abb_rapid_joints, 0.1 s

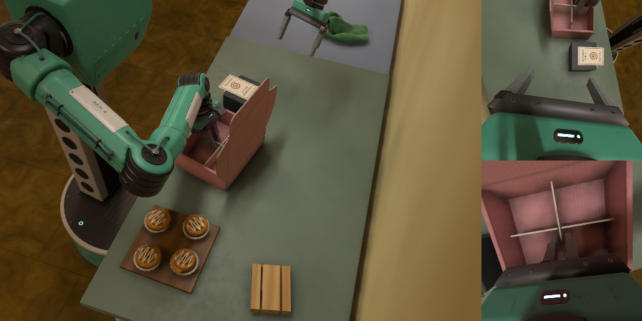R joints 75 14 -108 117 -132 86 115, 431 17 51, 34 -2 -94, -8 -100 -1, 16. L joints 49 57 -33 99 101 -102 114, 545 336 253, -12 -49 -86, -97 23 0, 110. Torso joints 697. Base. Camera 861 -762 1113, -24 56 -79, 89 45 4
T_ROB_R: MoveAbsJ [75.1,14.1,-107.7,116.9,-131.5,86.0,114.8], vmax, fine, tool0;
T_ROB_R: g_MoveTo 15.7;
T_ROB_L: MoveAbsJ [48.6,57.1,-33.0,99.4,101.1,-102.3,113.6], vmax, fine, tool0;
T_ROB_L: g_MoveTo 110.0;
Set_torso [697.5];
Set_base [0.0,0.0,0.0];

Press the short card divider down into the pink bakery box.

T_ROB_R: MoveAbsJ [76.9,14.9,-105.7,118.3,-129.1,87.3,114.0], vmax, fine, tool0;
